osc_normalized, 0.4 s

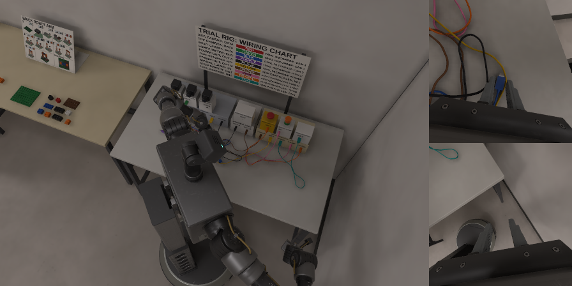R 391 -342 211, 34 16 -93, 42 -91 0, 36. L 295 319 34, 17 -47 -87, -94 -34 0, 24. Base. Camera -69 -499 1874, 18 44 -88, 92 -40 -1

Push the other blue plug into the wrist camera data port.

[0.000, 0.000, 0.000, 0.000, 0.000, 0.000, 0.35, -0.002, -0.001, -0.060, -0.001, 0.000, -0.016, 0.57, 0.000, 0.000, 0.000]
